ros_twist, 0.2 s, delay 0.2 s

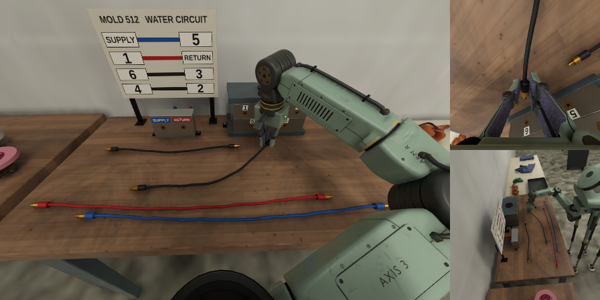R 688 -170 79, 18 -15 -97, 65 76 0, 16. Base. Head -2 40. Camera 241 -3 417, 76 -3 -64, -4 -100 0

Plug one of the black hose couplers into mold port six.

twist: {linear: {x: 0.042, y: -0.107, z: 0.000}, angular: {x: 0.01, y: 0.01, z: 0.72}}
gripper: {position: 0.000}
cmd_vel: {linear: {x: 0.000, y: 0.000}, angular: {z: 0.00}}
head: {pan: 0.00, tilt: 0.00}
